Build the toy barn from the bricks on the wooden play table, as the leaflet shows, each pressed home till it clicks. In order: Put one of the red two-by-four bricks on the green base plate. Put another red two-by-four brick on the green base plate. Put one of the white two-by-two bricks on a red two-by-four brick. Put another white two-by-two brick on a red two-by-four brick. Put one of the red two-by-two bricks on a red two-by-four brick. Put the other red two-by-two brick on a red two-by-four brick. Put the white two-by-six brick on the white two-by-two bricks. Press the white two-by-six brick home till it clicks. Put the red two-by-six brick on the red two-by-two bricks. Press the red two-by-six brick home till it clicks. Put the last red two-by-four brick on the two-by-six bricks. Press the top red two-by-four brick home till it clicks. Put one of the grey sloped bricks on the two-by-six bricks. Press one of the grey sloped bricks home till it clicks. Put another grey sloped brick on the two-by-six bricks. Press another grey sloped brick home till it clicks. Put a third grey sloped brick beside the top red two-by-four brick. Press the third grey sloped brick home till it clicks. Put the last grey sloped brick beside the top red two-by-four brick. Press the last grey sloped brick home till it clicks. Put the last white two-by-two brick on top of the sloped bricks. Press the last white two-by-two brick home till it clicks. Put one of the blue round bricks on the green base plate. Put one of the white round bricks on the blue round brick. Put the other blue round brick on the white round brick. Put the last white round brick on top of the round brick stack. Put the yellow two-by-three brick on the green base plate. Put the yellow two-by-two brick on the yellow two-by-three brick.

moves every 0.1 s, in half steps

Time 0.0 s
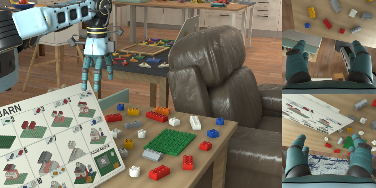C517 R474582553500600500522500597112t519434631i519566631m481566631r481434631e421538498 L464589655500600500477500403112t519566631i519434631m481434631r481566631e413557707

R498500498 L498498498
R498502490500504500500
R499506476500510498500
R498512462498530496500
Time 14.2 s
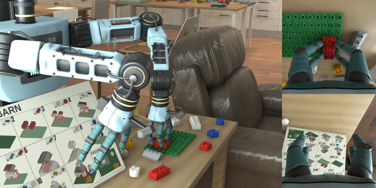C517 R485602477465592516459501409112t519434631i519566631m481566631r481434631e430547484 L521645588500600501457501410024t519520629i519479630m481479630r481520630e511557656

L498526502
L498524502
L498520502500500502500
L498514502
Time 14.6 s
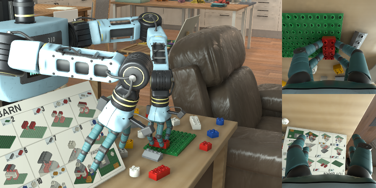C517 R485603477465592516459501409112t519434631i519566631m481566631r481434631e430548484 L521645588500600501457501410024t519520629i519479630m481479630r481520630e511557656

L498510502
L498508502
hold
hold
L498500502
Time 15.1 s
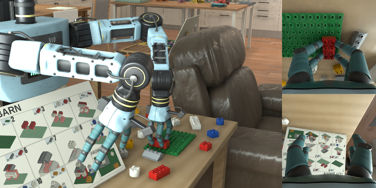C517 R486603477464592516459500409112t519434631i519566631m481566631r481434631e430548484 L521645588500600501457501410024t519520629i519479630m481479630r481520630e511557656

L498494502
L498488502
L498486500
hold
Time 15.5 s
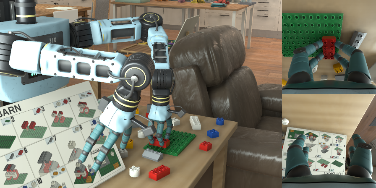C517 R486603477464592516459500409112t519434631i519566631m481566631r481434631e430548484 L521644589499600501457501410024t519520629i519479630m481479630r481520630e511557657

hold
hold
hold
L498498502
hold
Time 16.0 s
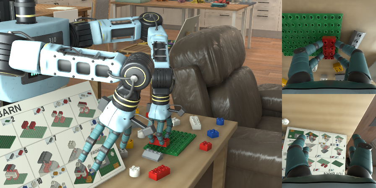C517 R486603477464592516459500409112t519434631i519566631m481566631r481434631e430547484 L521643589499600501457501410024t519520629i519479630m481479630r481520630e511556657

hold
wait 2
L500502500
L500504500
L500506500
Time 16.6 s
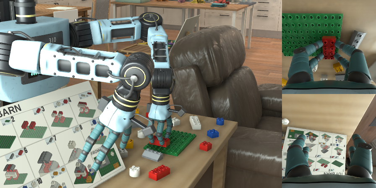C517 R486603477464592516459500409112t519434631i519566631m481566631r481434631e430547484 L521644589499600501457500410024t519520629i519479630m481479630r481520630e511557657

L498508500
L498508502
L498508502
L498508502
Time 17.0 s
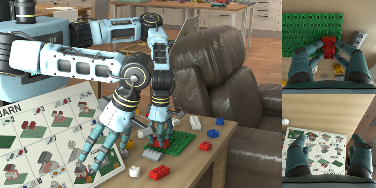C517 R486603477464592516459500409112t519434631i519566631m481566631r481434631e430547484 L521645589499600501457500410024t519520629i519479630m481479630r481520630e511557657

L498508500
L498512500
L498516500
L498520500
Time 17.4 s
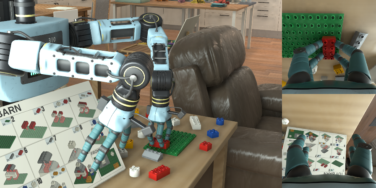C517 R485602477465592516459500409112t519434631i519566631m481566631r481434631e430547484 L521645589500600501457501410024t519520629i519479630m481479630r481520630e511557657

L498522500e505504484
hold
L498512502
L498506502
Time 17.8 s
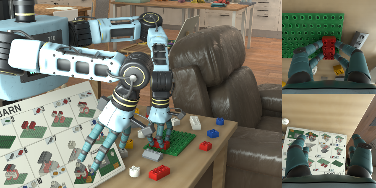C517 R485603477465592516459500409112t519434631i519566631m481566631r481434631e430547484 L521646589500600501457501410024t519520629i519479630m481479630r481520630e512557656

L498502502
L498500502
L498500500500498500500
hold
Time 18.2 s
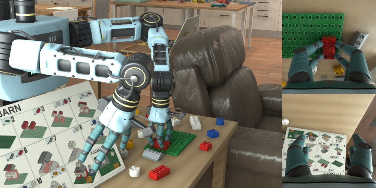C517 R486603477464592516459500409112t519434631i519566631m481566631r481434631e430547484 L521646589499600501457501410024t519520629i519479630m481479630r481520630e512557656

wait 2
Lt500478490i500534482m500534482r500467482
Lt500492498i500513496m500513496r500488496
Lt500501500i500499500m500499500r500501500
L498502502t500503500i500497500m500497500r500503500
Lt500504500i500497500m500497500r500503500
Li500498500
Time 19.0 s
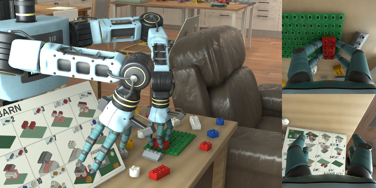C517 R486603477464592516459500409112t519434631i519566631m481566631r481434631e430547484 L521646589499600501457501410031t519523630i519476630m481476630r481523630e512557656

Lt500501500
Lt500501500i500498500m500498500r500502500
L498496500t500502500i500498500m500498500r500503500
L498482500t500503501r500503501
L498464496500502500500t500507501i500493501m500493501r500508501
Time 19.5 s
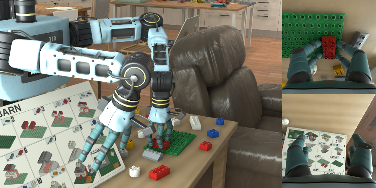C517 R486603477464592516459500409112t519434631i519566631m481566631r481434631e430547484 L521646589499600501457501410036t519526630i519474630m481474631r481526630e511557656

L499444478500514500500
L498436456500530500500
L497446438500554500500t500502500
L495464428500574500500
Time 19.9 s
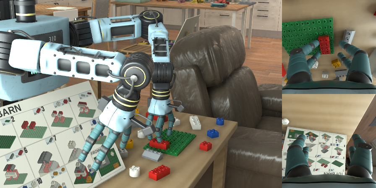C517 R486602477464592516459500409112t519434631i519566631m481566631r481434631e430547484 L521636583500600501445501417048t519532631i519468631m481468631r481532631e512554653

L495480424500586500500e511490426
L493486424498592500500
L495486422498594500500
L495486424498594500500
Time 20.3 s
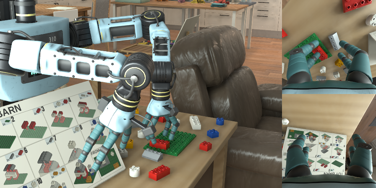C517 R486603477464592516459500409112t519434631i519566631m481566631r481434631e430547484 L521634572500600501414501449049t519533631i519467631m481467631r481533631e514553641

L495486424498592500500
L495488424498592500500e497504426
L495488424498592500500
L495488424498594500500
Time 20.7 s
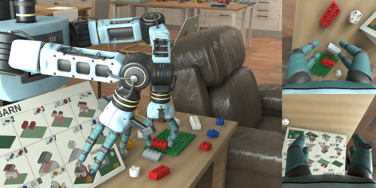C517 R486603477464592516459500409112t519434631i519566631m481566631r481434631e430547484 L520632557500600501400500507049t519533631i519467631m481467631r481533631e514553630

L495486424498594500500
L495488426498590500500
L495498430498576500500
L495510440498558500500
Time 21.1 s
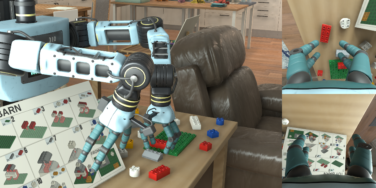C517 R486603477464592516459500409112t519434631i519566631m481566631r481434631e430547484 L520630544500600501417499555049t519533631i519467631m481467631r481533631e512556618

L496520460498534500500
L499524480e491512474
L500518494
hold
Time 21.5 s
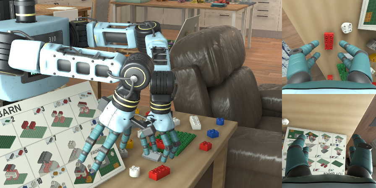C517 R486603477465592517459501409112t519434631i519566631m481566631r481434631e430547484 L520633539499600500426499567049t519533631i519467631m481467631r481533631e510558612

hold
hold
hold
L500510504
L500524504
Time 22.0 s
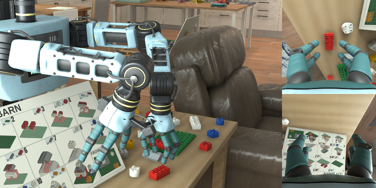C517 R486603477464592517459501409112t519434631i519566631m481566631r481434631e430547484 L520634539500600500426500567049t519533631i519467631m481467631r481533631e510558612

L502542506
L502552506
L502554504500502498500
L500548502t500496501i500504500m500504500r500496500
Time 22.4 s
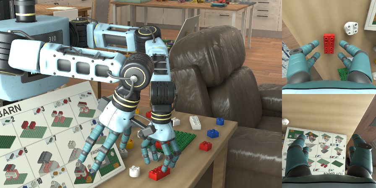C517 R486603477464592517459501409112t519434631i519566631m481566631r481434631e430547484 L520642539500600500426500567049t519533631i519467631m481467631r481533631e510563612

L498536502t500494499i500510498m500510498r500490498
L498526502t500496500i500505500m500505500r500496500
Lt500488500i500512500m500512500r500489500
Lt500496500i500506499m500506499r500494500
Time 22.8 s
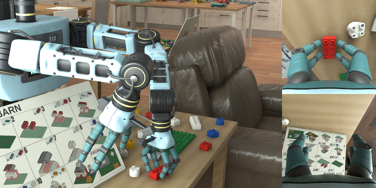C517 R486603477465592517459501409112t519434631i519566631m481566631r481434631e430547484 L520647539500600500426500567034t519526631i519475631m481475631r481526631e509566611

Lt500484495i500524491m500524491r500476492
Lt500495499i500508498m500508498r500493499
Lt500483494i500524490m500524490r500476490
Lt500472487i500539478m500539478r500461478
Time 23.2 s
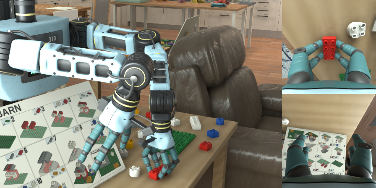C517 R486603477464592517459501409112t519434631i519566631m481566631r481434631e430547484 L520648539500600500426500567026t519522630i519479630m481479630r481522631e509566611

Lt500469484i500543472m500543472r500456472
L498496502i500543472m500543472
L498482502
L500464506t500471485
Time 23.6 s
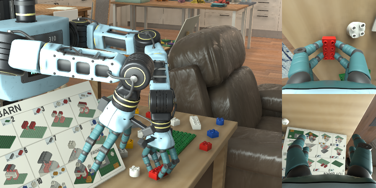C517 R486603477464592517459501409112t519434631i519566631m481566631r481434631e430547484 L520647539500600500426500567024t519520630i519480630m481480630r481521630e509565611

L503444528500510500500e515466531
Re506502504 L506434556500526500500e522456559
L510448597500550500500e526458591
L515470625502572502500
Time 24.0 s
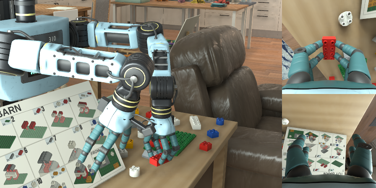C517 R486603476464592517459501409112t519434631i519566631m481566631r481434631e430547484 L521638547501600499435501576024t519520630i519479630m481480630r481520630e512559620

L516488645502586502500
L518496651502592502500
L518500653502594502500
L518500651502596500500e482496635
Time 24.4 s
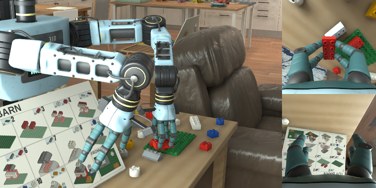C517 R486603477464592517459501409112t519434631i519566631m481566631r481434631e430547484 L524636570501600499480501598024t519520630i519479630m481480630r481520630e514557643

L516500649504594500500e473498627
L516502645504590500500e463498621
L513508629504572502500
L512516607502552502500
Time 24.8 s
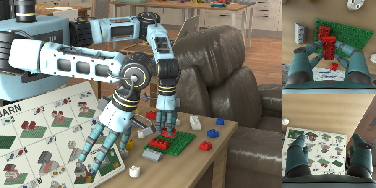C517 R486603477464592517459500409112t519434631i519566631m481566631r481434631e430547484 L527636594501600499530501595024t519520630i519479630m481480630r481520630e508557665

L505526570502530502500
L502534538
L499530514
L500522504
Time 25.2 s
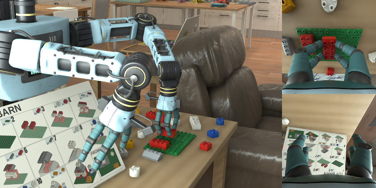C517 R486603477464592516459500409112t519434631i519566631m481566631r481434631e430547484 L528641603500600499543501590024t519520630i519479630m481480630r481520630e505559671

hold
hold
hold
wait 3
L496498498
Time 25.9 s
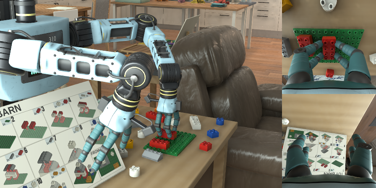C517 R486603477464592516459500409112t519434631i519566631m481566631r481434631e430547484 L529643603500600500543500590024t519520630i519479630m481480630r481520630e505559671

hold
hold
hold
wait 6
L500502500500502498500
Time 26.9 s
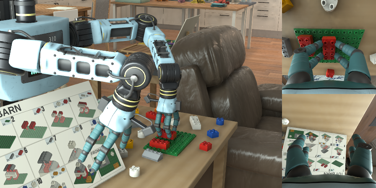C517 R486603477464592516459500409112t519434631i519566631m481566631r481434631e430547484 L528643603500600500543500590024t519520630i519479630m481480630r481520630e505559671

L500506500498504498500
hold
L498506500
L498506502
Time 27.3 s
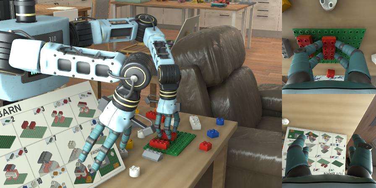C517 R486603477464592516459500409112t519434631i519566631m481566631r481434631e430547484 L529644603500600499544501590024t519520630i519479630m481480630r481520630e505560671

L498506502
L498506500t500472487r500458472
L498506500
L498508500
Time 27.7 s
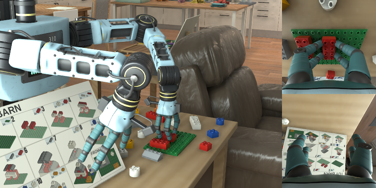C517 R486603477464592516459500409112t519434631i519566631m481566631r481434631e430547484 L529645603501600499544501590024t519520630i519479630m481480630r481520630e505560671

L498510500
L498512500
L498516500
L498520500
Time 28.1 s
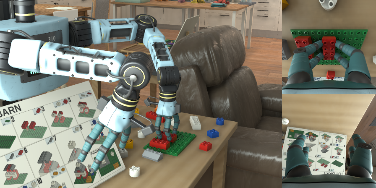C517 R485602477465592516459500409112t519434631i519566631m481566631r481434631e430547484 L529646603501600499544501590024t519520630i519480630m481480630r481520630e506560670

L498524500
L498520502t500471485r500458473
L498514502
L498508502
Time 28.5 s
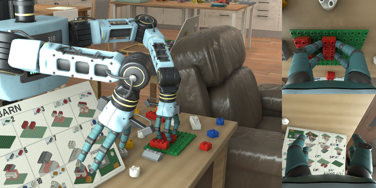C517 R485603477465592516459501409112t519434631i519566631m481566631r481434631e430547484 L529646603501600499544501590024t519520630i519480630m481480630r481520630e506561670

L498502502
hold
L498502500
hold
hold
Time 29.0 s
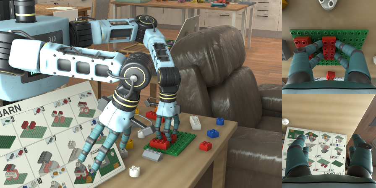C517 R486603477464592516459500409112t519434631i519566631m481566631r481434631e430547484 L529646603501600499544501590025t519521630i519479630m481479630r481521630e506561670

hold
Lt500477490i500535481m500535481r500466482
Lt500492498i500513496m500513496r500487496
Lt500501500i500499500m500499500r500501500
Lt500503500i500497500m500497500r500503500
Lt500504500i500496500m500496500r500504500
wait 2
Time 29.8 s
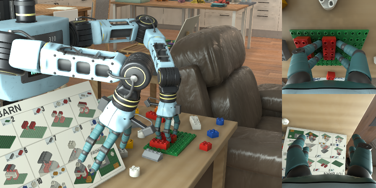C517 R486603477464592516459500409112t519434631i519566631m481566631r481434631e430547484 L529646603501600499544501590033t519525630i519476630m481475631r481525630e506561670

hold
L498496502i500498500
L498480502i500497500r500501500
L500460508t500506500i500492500m500494500r500506500
L509440534500510500500t500506501i500493501m500493501r500507501
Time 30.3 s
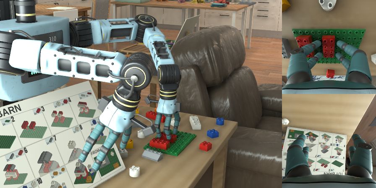C517 R486603477464592516459500409112t519434631i519566631m481566631r481434631e430547484 L529644603501600499544501590038t519526630i519473630m481474631r481527630e505560671

L519432571500522500500t500506501
L531440611502538500500
L540454638502550500500m500498500r500502500
L542468646504554500500t500501500i500499500
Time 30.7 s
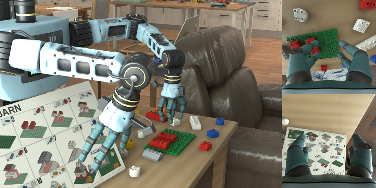C517 R486602477464592517459500409112t519434631i519566631m481566631r481434631e430547484 L534633621501600498563501578048t519532631i519468631m481468631r481532631e496560684

L538476638504550500500
L531488615504540500500
L524502591504530500500
L516516559502518500500
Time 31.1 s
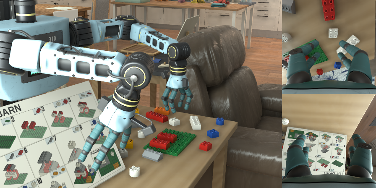C517 R486602477464592516459500409112t519434631i519566631m481566631r481434631e430547484 L540632640500600499579500562049t519533631i519467631m481467631r481533631e486563693

L507524532502510500500
L501518512
hold
hold
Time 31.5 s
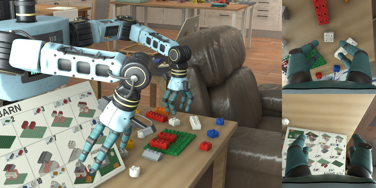C517 R486603477464592516459500409112t519434631i519566631m481566631r481434631e430547484 L540635643500600500580500560049t519533631i519467631m481467631r481533631e485563693

hold
L498518500500498500500
L500538500
L500556500
L500558500t500496500i500504500m500504500r500496500
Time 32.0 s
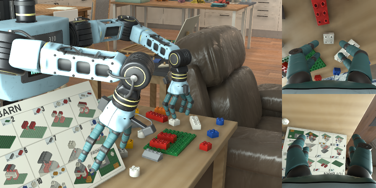C517 R486603477464592516459500409112t519434631i519566631m481566631r481434631e430547484 L541640643500600500580500560049t519533631i519467631m481467631r481533631e486563692

L498550500t500493499i500510498m500510498r500490498
L496536500500498498500t500496500i500504500m500505500r500496500
L496522500t500489500i500512500m500512500r500489500
Lt500496499i500506499m500506499r500494499
